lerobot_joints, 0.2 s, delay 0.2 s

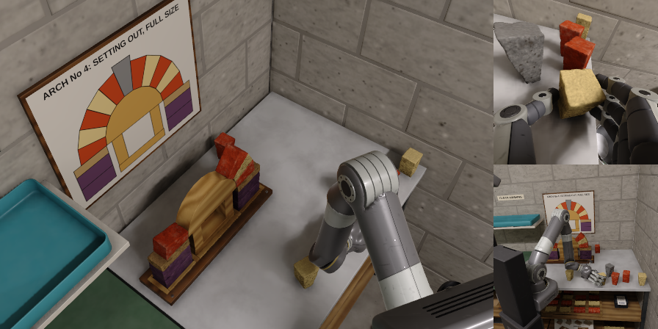R joints -1 43 1 134 -133 73 -124, 521 -204 54, 40 -79 -47, -84 -52 17, 53, tips 0 -39 176, 30 37 178, 0 37 178, -30 37 178. Torso joints 734. Base. Camera -118 476 1376, 59 -25 -77, -40 -92 -1
{"j1.pos": -1.2, "j2.pos": 43.3, "j3.pos": 1.1, "j4.pos": 134.1, "j5.pos": -133.5, "j6.pos": 72.7, "j7.pos": -124.1, "grip.pos": 35, "thumb_x.pos": 0.0, "thumb_y.pos": -39.4, "thumb_z.pos": 175.5, "index_x.pos": 30.3, "index_y.pos": 36.6, "index_z.pos": 178.2, "middle_x.pos": 0.0, "middle_y.pos": 36.7, "middle_z.pos": 178.2, "ring_x.pos": -30.3, "ring_y.pos": 36.6, "ring_z.pos": 178.0, "t1.pos": 733.9, "forward.pos": 0.0, "left.pos": 0.0, "turn_left.pos": 0.0}

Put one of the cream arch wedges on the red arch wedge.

{"j1.pos": -1.3, "j2.pos": 40.9, "j3.pos": 1.1, "j4.pos": 135.0, "j5.pos": -132.3, "j6.pos": 71.8, "j7.pos": -125.4, "grip.pos": 23, "thumb_x.pos": 0.0, "thumb_y.pos": -15.9, "thumb_z.pos": 170.1, "index_x.pos": 30.3, "index_y.pos": 23.0, "index_z.pos": 175.6, "middle_x.pos": 0.0, "middle_y.pos": 23.5, "middle_z.pos": 175.6, "ring_x.pos": -30.3, "ring_y.pos": 23.1, "ring_z.pos": 175.6, "t1.pos": 733.8, "forward.pos": 0.0, "left.pos": 0.0, "turn_left.pos": 0.0}
